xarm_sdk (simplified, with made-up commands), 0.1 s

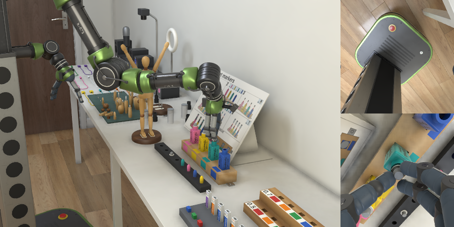R 438 -625 128, -3 -4 -100, -89 -45 4, 2, tips 0 -10 145, 12 12 147, -12 6 146. L 235 160 102, 0 0 -100, 57 -82 0, 126, tips 0 75 145, 12 -74 147, -12 -74 147. Base. Camera -507 -1597 697, 57 74 -34, 79 -61 1
right.set_servo_cartesian([438.4, -625.4, 128.0, 177.7, -1.2, -63.3])
right.set_gripper_position(14)
right.move_thumb(0.0, -10.3, 145.0)
right.move_index(11.5, 11.6, 146.6)
right.move_middle(-11.5, 6.3, 145.6)
left.set_servo_cartesian([235.0, 159.9, 101.5, -179.8, 0.0, 34.9])
left.set_gripper_position(850)
left.move_thumb(0.0, 75.2, 145.4)
left.move_index(11.5, -74.1, 146.5)
left.move_middle(-11.5, -74.1, 146.5)
base.move(0.0, 0.0, 0.0)

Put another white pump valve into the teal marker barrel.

right.set_servo_cartesian([437.2, -624.6, 116.7, 177.7, -0.9, -63.3])
right.set_gripper_position(2)
right.move_thumb(0.0, -8.2, 144.3)
right.move_index(11.5, 7.0, 145.4)
right.move_middle(-11.5, 6.5, 145.4)
left.set_servo_cartesian([235.4, 159.4, 101.5, -179.8, 0.1, 34.9])
